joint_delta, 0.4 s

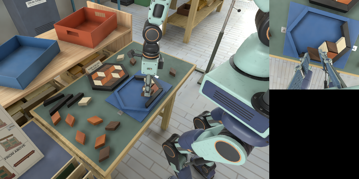R joints -32 38 3 132 -10 10 -1, 312 195 782, 0 1 -100, 71 -70 0, 33. Torso joints 365. Base. Camera -96 584 1343, 56 -43 -71, -61 -79 0

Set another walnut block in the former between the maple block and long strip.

R506514504494500496497496
